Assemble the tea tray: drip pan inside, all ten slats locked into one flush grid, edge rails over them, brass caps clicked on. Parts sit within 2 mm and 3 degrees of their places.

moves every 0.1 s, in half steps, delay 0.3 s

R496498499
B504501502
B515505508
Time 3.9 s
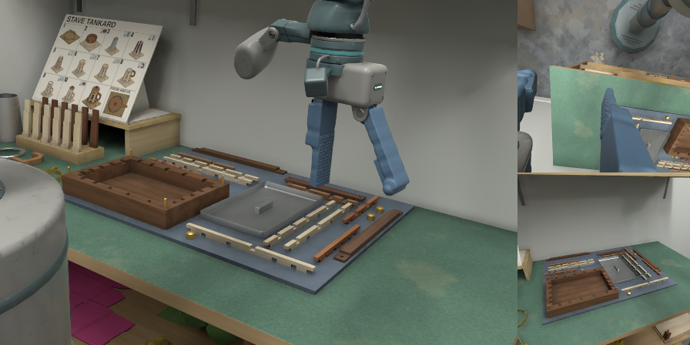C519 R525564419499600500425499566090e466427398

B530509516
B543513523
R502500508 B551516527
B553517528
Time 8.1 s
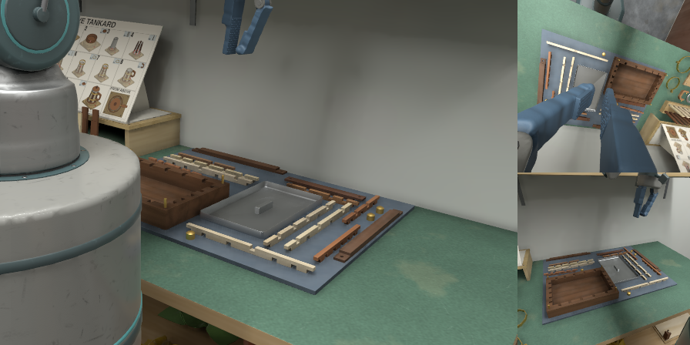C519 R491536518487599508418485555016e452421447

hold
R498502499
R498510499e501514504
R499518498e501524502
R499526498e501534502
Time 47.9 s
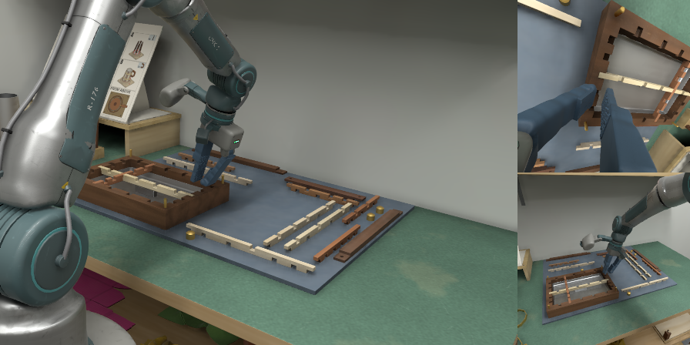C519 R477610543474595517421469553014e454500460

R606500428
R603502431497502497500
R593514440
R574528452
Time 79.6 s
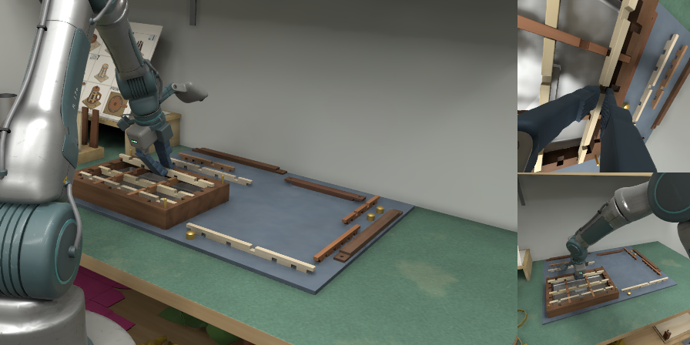C519 R453616575520591535552460576008e433505473

R501500498499500498500
hold
hold
R501498498500500500510
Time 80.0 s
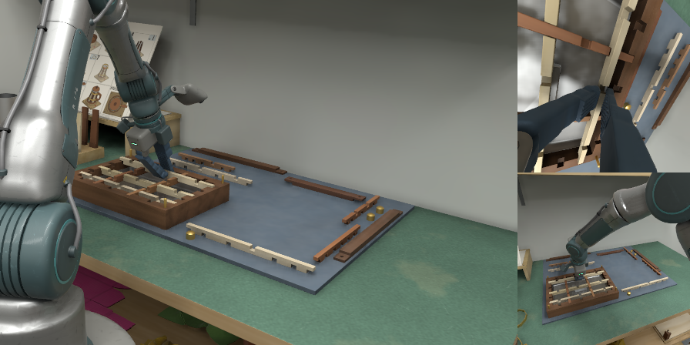C519 R454618575521591535551459576008e433505474

R501498498500500500505
hold
hold
hold
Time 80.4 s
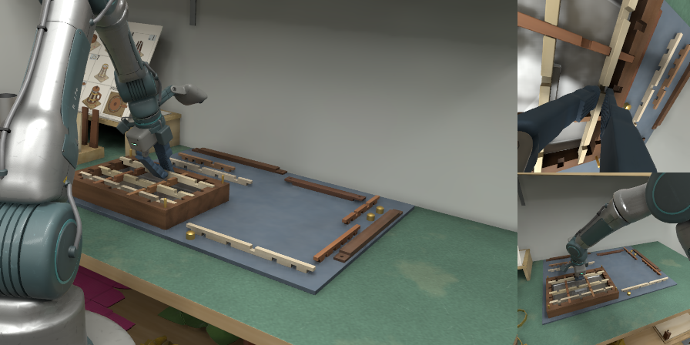C519 R454618575521591535551459576011e433505474

R501496498
R502496499
hold
hold
R501498498
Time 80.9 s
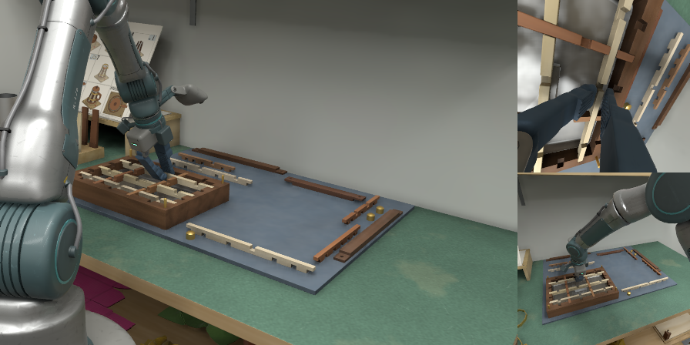C519 R454618575521591535551459576013e433505474

hold
R501496498
R501486498
R503470497500498500500
R520454490498492501500
R544446481494482500500
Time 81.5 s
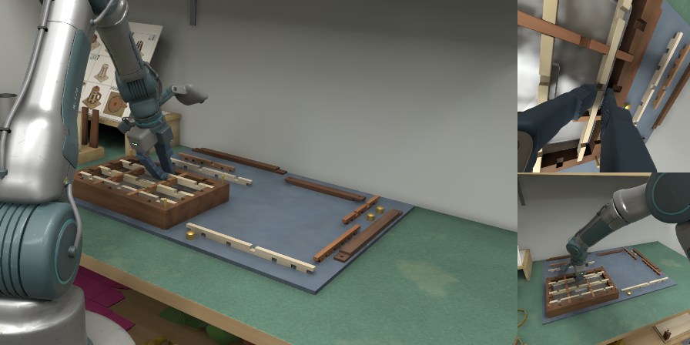C519 R454617575521591535551459576013e433505474

R573456473492470500500
R594474465490460501500
R605490459490456501500
R607496459490454501500
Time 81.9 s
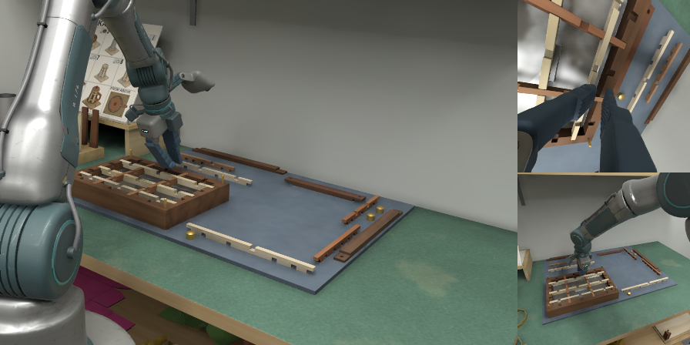C519 R460608573518592534544462581013e435503470

R607498459492454500500
R607498461494452502500
R607498459496452501500
R607498459496454501500
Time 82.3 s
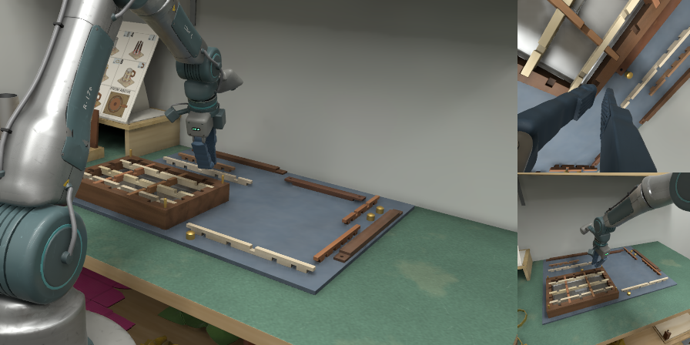C519 R482607566507595531516468594013e446502466

R605496459499454502500
R605498459499452502500
R607498459501452502500
R605498459501454504500
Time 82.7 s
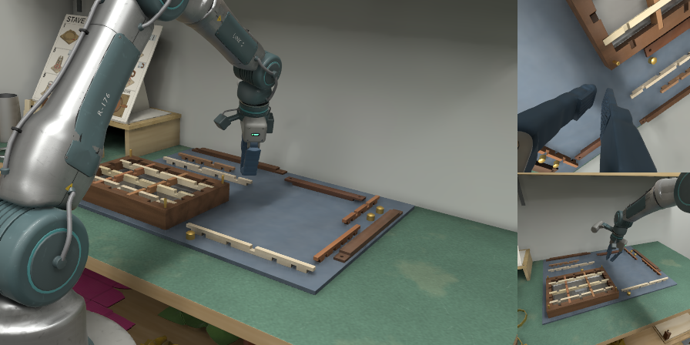C519 R504607558495596529483471594013e459505465

R605498459503454503500
R605500459505454503500
R605504461506454505500
R603510462506456505500
